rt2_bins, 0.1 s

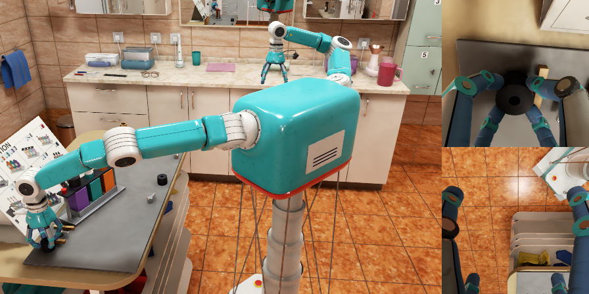R 390 -299 319, 0 0 -100, 0 100 0, 126, tips 0 -73 123, 72 0 123, 0 72 123, -72 0 123. L 300 792 41, -1 0 -100, 100 7 -1, 36, tips 0 24 124, 25 0 123, 0 -25 124, -24 0 124. Base. Camera -766 980 868, 68 -57 -47, -64 -77 0

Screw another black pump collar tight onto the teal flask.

0 128 128 128 128 128 128 0 128 128 128 128 128 128 128 128 128 128 128 128 129 128 129 128 128 128 216 128 123 127 121 128 126 128 134 126 134 128 126 128 128 128
